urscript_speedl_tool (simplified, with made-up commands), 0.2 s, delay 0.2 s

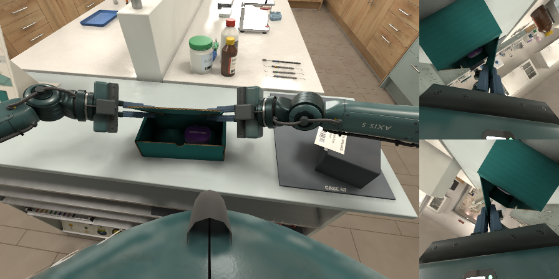R 8 331 361, -87 36 34, 1 71 -71, 7. L -150 330 370, 92 33 24, 7 -71 70, 6. Base. Head 0 50. Camera 1349, 0 76 64, 100 0 0

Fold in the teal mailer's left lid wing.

right: speedl(in_tool([0.000, 0.000, 0.000, 0.00, 0.00, 0.00]), a=5)
right: rq_move(237)
left: speedl(in_tool([-0.001, 0.002, -0.006, 0.01, -0.01, -0.01]), a=5)
left: rq_move(194)
set_base([0.000, 0.000, 0.00])
set_head([0.00, 0.00])
